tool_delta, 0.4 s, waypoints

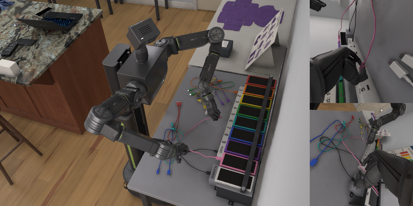R -4 1209 813, 31 94 -13, 40 0 92, 16, tips 14 19 91, 14 59 92, 6 37 62, -8 34 55, -18 33 50. L 218 1328 1147, 63 76 -17, 27 0 96, 5, tips 15 -26 91, 15 -50 92, 5 -38 53, -9 -36 47, -19 -35 43. Base. Camera 1370, -8 71 70, 99 11 0

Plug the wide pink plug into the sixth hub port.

R500499500500500500501t500500500i500500500m500500500l500500500 L500487523522498523495t503475482i505523481m500500500r500500500l500500500 B500500500
